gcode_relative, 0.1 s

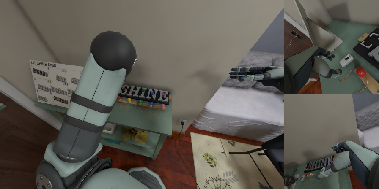R 487 -125 385, -1 95 -31, 96 -8 -26, 81, tips 13 -10 103, 18 89 104, 3 90 105, -11 90 102. L 413 432 79, 18 5 -98, 23 -97 -1, 42, tips 13 -12 104, 20 -66 105, 5 -66 105, -8 -34 56. Base. Camera 126 35 558, 62 31 -72, 44 -90 0

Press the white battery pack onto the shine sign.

T2 G91 G1 X3.0 Y2.6 Z-3.6 A0.0 B0.0 C0.0 S41.9
